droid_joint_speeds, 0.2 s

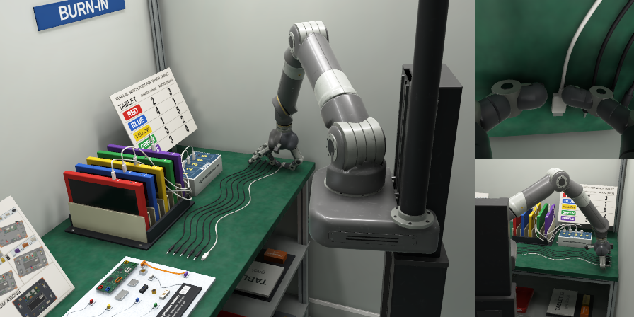R joints 67 55 -1 86 -7 32 -63, 309 -620 6, 7 -18 -98, 97 -23 11, 13, tips 0 -20 157, 30 125 157, 0 17 160, -30 125 157. Torso joints 784. Base. Camera 108 1139 854, 19 -89 -41, -98 -18 -6

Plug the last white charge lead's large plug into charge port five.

[-0.24, 0.06, -0.21, -0.12, 0.04, 0.01, 0.36, 0.91, 0.000, 0.000, 0.000, 0.000, 0.000, 0.000, 0.000, 0.000, 0.000, 0.000, 0.000, 0.000, 0.000, 0.000, 0.000, 0.00]
